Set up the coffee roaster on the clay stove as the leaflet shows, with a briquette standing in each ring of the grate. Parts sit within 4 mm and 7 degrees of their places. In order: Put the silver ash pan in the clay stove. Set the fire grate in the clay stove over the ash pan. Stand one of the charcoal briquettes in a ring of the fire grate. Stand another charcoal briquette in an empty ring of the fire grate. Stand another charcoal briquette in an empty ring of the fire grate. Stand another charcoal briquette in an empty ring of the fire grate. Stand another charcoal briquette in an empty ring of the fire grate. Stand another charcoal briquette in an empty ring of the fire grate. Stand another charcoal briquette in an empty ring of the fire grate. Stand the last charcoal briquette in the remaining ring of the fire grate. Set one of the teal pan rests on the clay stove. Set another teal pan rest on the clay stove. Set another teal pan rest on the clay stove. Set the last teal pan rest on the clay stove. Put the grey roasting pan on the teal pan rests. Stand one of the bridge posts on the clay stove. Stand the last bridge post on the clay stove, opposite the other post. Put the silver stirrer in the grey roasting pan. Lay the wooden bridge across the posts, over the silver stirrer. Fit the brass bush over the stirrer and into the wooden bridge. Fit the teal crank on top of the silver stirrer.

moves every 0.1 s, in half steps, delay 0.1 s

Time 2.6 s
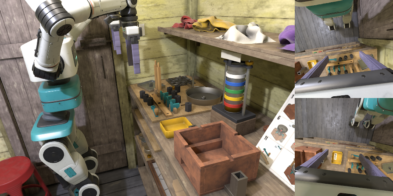C524 R483561471500600500475500597128e434503414 L455556549500600500475500597128e415501611

hold
R495496493
R489490481
R480482460497504502500
R471472443492506506500
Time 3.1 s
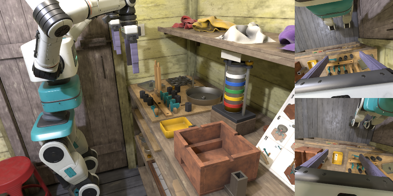C524 R480559466500600499476501597128e432504411 L456556549500600500475500597128e415501611

R460468428488510508500
R453470416487516509500e459502472
R445482409487522506500e439500467
R439496411494524502500e420510458
